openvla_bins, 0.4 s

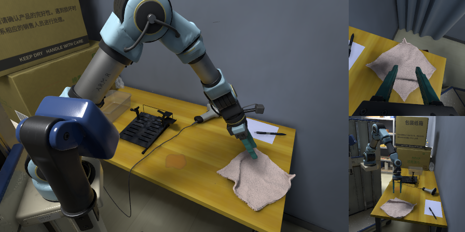R 284 122 767, 53 76 37, -25 56 -79, 46. Camera 695, -3 -82 -57

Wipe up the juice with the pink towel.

79 104 122 123 133 115 157
